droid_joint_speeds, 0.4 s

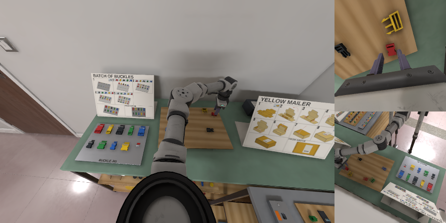R joints 4 92 101 59 83 83 -138, 791 -360 52, 0 2 -100, 97 -26 -1, 37. Torso joints 634. Base. Camera 250 -2 626, 69 -1 -73, -2 -100 0

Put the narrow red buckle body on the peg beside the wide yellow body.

[0.01, 0.00, 0.00, -0.01, 0.00, 0.00, 0.00, 0.66, 0.000, 0.000, 0.000, 0.000]
